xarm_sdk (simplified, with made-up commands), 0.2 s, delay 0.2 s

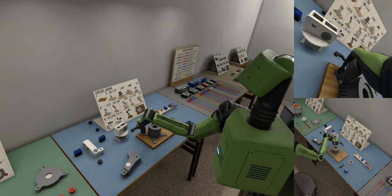R 496 -462 51, -15 -14 -98, 66 -75 0, 10, tips 15 29 125, 15 64 125, 7 44 66, -10 42 58. Base. Camera 323 517 826, 14 -88 -46, -98 -19 6
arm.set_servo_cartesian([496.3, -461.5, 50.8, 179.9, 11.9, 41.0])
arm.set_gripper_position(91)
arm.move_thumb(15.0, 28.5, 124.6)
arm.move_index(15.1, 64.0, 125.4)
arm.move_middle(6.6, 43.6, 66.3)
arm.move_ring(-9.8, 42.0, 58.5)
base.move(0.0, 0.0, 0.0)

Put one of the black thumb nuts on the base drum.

arm.set_servo_cartesian([496.1, -461.1, 43.7, 179.9, 11.9, 41.5])
arm.set_gripper_position(0)
arm.move_thumb(15.8, 34.8, 123.4)
arm.move_index(16.4, 58.3, 124.5)
arm.move_middle(6.6, 43.7, 65.6)
arm.move_ring(-9.8, 42.8, 57.7)
base.move(-0.1, 0.0, 0.0)
